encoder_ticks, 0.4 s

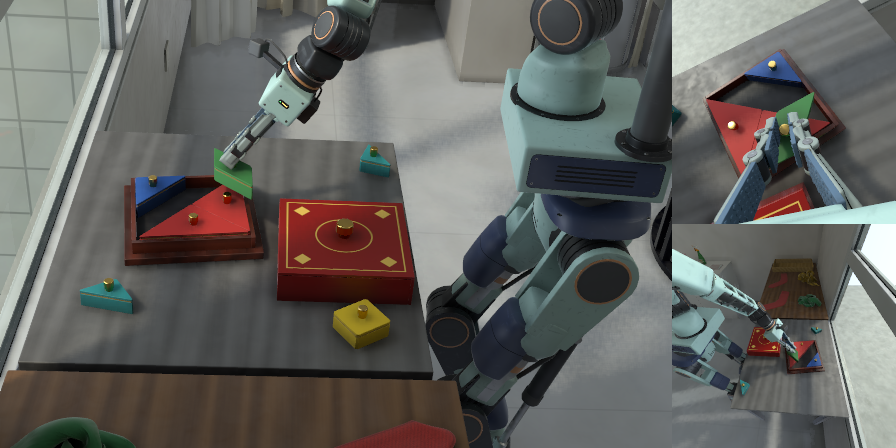R joints 37 47 50 131 54 -42 120, 540 28 129, 57 -6 -82, -11 -99 0, 14. Torso joints 390. Camera 366 1418 943, 0 -83 -56, -100 -5 7
2467,2587,2620,3539,2658,1574,3409,14,390

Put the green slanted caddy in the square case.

2308,2644,2604,3368,2869,1443,3439,0,390
